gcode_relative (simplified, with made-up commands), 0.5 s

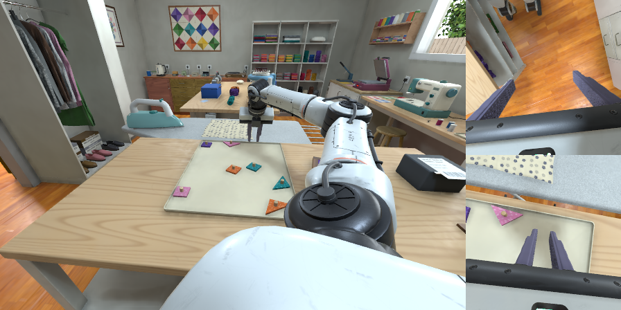R 304 -829 65, 15 -43 -89, -95 -32 0, 26. L 492 182 363, 0 0 -100, 0 100 0, 128. Base. Head -68 30. Camera 104 -84 418, 32 -80 -50, -93 -37 0

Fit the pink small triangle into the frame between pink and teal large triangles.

T1 G91 G1 X102.8 Y-9.3 Z-12.4 A-7.2 B-2.3 C-7.4 S26.2
